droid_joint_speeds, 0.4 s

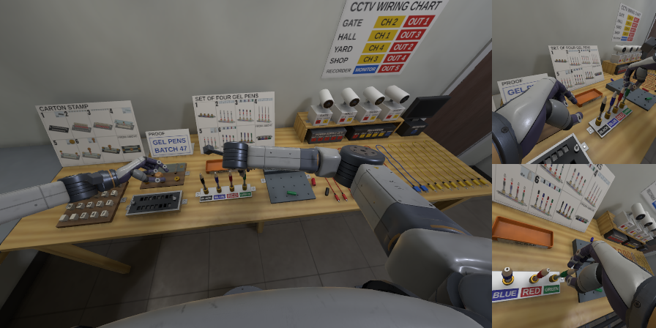R joints 68 21 -84 104 34 -103 104, 540 -54 138, 0 0 -100, 88 -47 0, 16, tips 15 31 124, 24 61 126, 6 63 125, -10 40 66, -21 39 60. L joints 94 71 -127 100 21 23 100, 533 249 175, 3 -73 -68, -92 24 -30, 10, tips 15 -29 124, 15 -64 125, 7 -44 74, -10 -40 66, -21 -39 60. Torso joints 726. Base. Head -7 49. Camera 128 -9 655, 66 -8 -75, -12 -99 0

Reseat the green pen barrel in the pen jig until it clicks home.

[0.00, 0.00, 0.00, 0.00, 0.00, 0.00, 0.00, 0.98, 0.000, 0.012, 0.000, 0.000, -0.021, -0.002, 0.000, -0.017, 0.000, 0.000, 0.000, 0.000, 0.000, 0.000, 0.000, 0.00, 0.00, 0.00, 0.00, 0.00, 0.00, 0.00, 0.89, 0.000, 0.000, 0.000, 0.000, 0.000, 0.000, 0.000, 0.000, 0.000, 0.000, 0.000, 0.000, 0.000, 0.000, 0.000, 0.000, 0.000, 0.000, 0.000, 0.00, 0.00]
